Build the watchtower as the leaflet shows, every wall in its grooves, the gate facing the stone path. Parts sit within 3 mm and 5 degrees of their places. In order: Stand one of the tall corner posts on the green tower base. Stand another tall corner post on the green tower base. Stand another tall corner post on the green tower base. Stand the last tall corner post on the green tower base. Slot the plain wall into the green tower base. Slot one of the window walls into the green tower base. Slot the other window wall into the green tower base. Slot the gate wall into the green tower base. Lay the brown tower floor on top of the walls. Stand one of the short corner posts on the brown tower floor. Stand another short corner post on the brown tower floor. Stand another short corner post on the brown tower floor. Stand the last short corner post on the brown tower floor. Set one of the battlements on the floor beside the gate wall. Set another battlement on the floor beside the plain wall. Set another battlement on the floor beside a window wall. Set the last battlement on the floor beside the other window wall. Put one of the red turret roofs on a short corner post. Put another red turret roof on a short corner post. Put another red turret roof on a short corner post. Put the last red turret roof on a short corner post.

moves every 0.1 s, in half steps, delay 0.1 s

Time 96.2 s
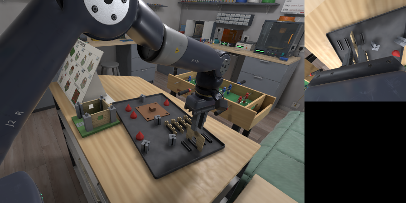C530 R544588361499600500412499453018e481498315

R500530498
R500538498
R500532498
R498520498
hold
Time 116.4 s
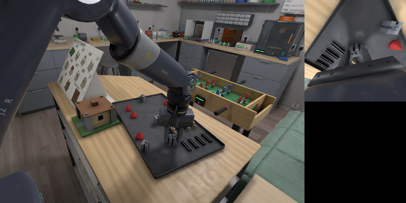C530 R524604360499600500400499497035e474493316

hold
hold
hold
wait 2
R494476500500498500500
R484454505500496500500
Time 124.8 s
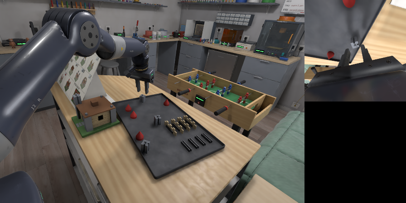C530 R493593435507598519409499541035e456514349

R498536498
R498544498
R500540498
R500524496
hold
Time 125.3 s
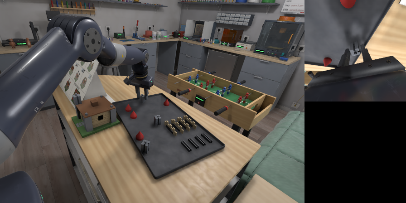C530 R492603435507598519409499541035e457518350

hold
R500498498500498500479
hold
hold
hold
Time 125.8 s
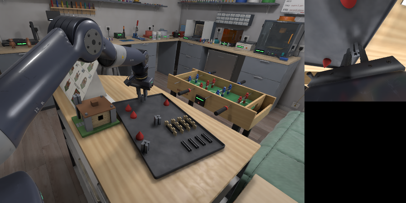C530 R492603435507598519408499540024e457518350

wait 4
R498496498
hold
hold
hold
R495478490502502500500
R488456479502506500500
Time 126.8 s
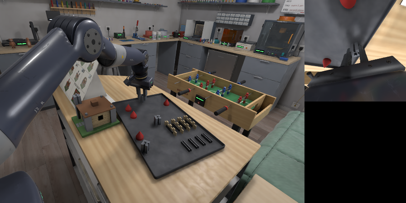C530 R492603435507598519408499540023e457518350

R475444456500512500500
R463442433498518500500
R454446419498522500500
R452450415500524500500
R451456413500526500500
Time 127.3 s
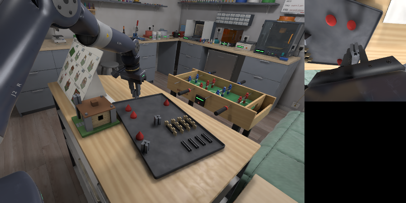C530 R483589420511598518415499553023e450499339

R451458411498528500500
R449460411498526502500
R450464413498524502500
R452472415498522500500
R456482423500520500500
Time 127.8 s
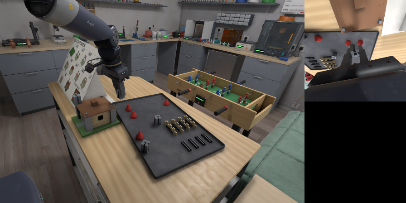C530 R470578397514598515431499572023e440480320

R470500442500514502500
R481516465498506502500
R491516485498502500500
hold
hold
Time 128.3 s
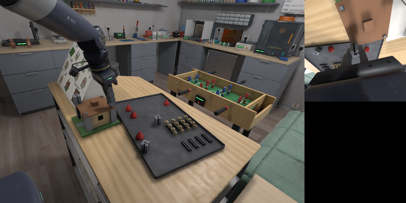C530 R464580386515598513437500578023e435475311

hold
hold
hold
R502500498
hold
R502500498
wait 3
R500504500
R500508500
R500510500
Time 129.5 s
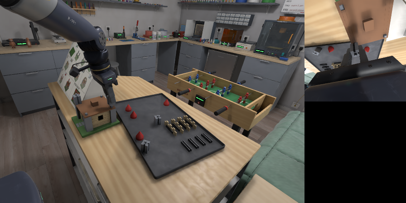C530 R464580386515598513437500578023e436475312

R500510498
R500510498
R500510498
hold
hold
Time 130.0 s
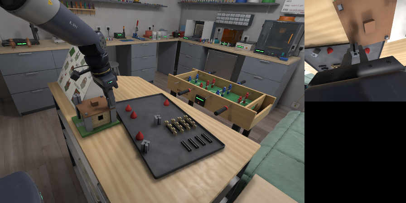C530 R464583387515598513437500578023e436476313

hold
hold
R500498498502500500512
hold
R502498498500500500500
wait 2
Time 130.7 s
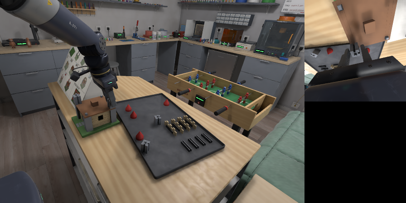C530 R464583387516598513437500578035e436476313

hold
R500476498
R504456498
R526448498498504502500
R556458500496510504500
R580484500494516506500
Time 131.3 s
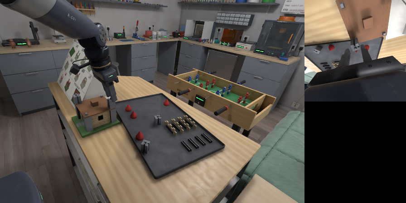C530 R466576387515598512438500578035e436475310

R592512501495520508500
R598528501493524511500
R598534501493526513500
R594538501495526510500
R592540501497526510500
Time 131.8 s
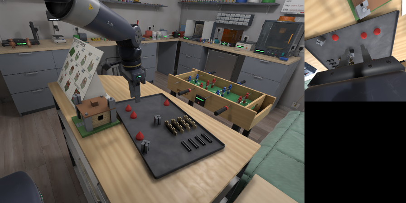C530 R490579388508600504454500589035e449482319

R584542500497522510500
R572546501497518508500
R544542501498512504500
R522536498500506502500
R508520497500502500500
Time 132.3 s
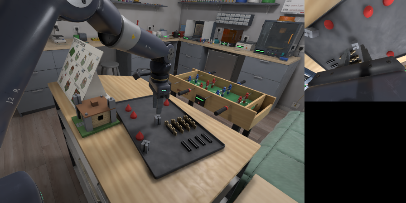C530 R511591389499600500472500596035e466496328

R502506498
hold
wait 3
R498496498
hold
hold
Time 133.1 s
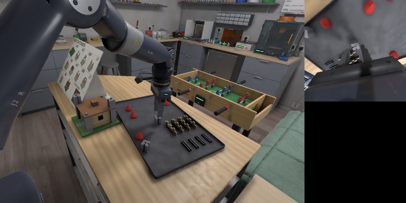C530 R511593388499600500472500596035e466497328

hold
R500518498
R500540498
R498548498
R498542498
R500524498
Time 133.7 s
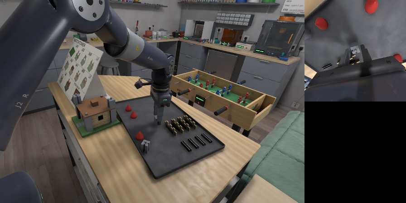C530 R511600389499600500472500596035e467499330

hold
hold
R500498498500500500479
hold
hold
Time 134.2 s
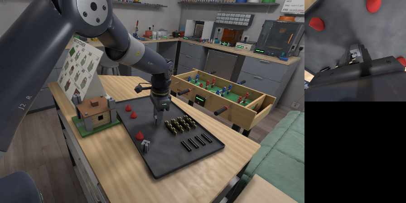C530 R511603389499600500472500596030e468501331

hold
hold
hold
R496474498502496500500
R492450497502488500500
R483440493500476500500
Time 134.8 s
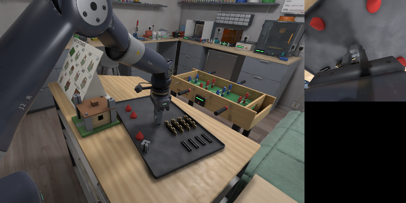C530 R511602389499600500471500596023e467500330

R475440490498468500500
R465446489498464500500
R459454489500462500500
R457460487500462500500
R457466485500462500500
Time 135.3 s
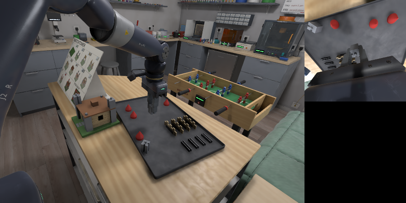C530 R504587387500600500444500583023e460491325

R455472485500462500500
R455474485500462500500
R455478487500462502500
R453478487500462502500
R455480485498462500500
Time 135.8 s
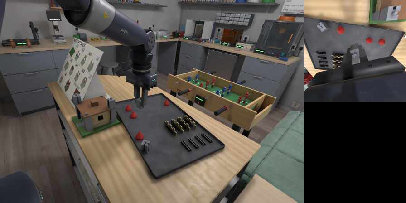C530 R492580383500600500419500558023e452483319

R455482485498462500500
R455486485500464500500
R455486485500464500500
R453484485500462500500
R455486487500462500500
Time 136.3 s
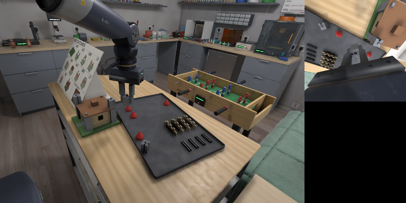C530 R479576380500600500404500526023e445478313

R455486487500462500500
R453486485500462502500
R453488485500464502500
R451488486500462500500
R449490486500462500500
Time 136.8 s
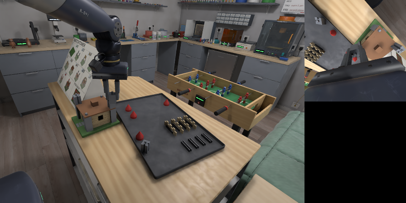C530 R467572377500600500400500491023e438474307

R447492484500462500500
R447498484500464500500
R445504482500462500500
R447516484500462502500
R451528486500464502500
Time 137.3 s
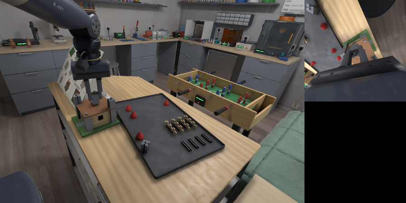C530 R452571373500600500410500456023e432471302

R465536491498474500500
R481538493500482500500
R496526496
hold
R500500498500500500500
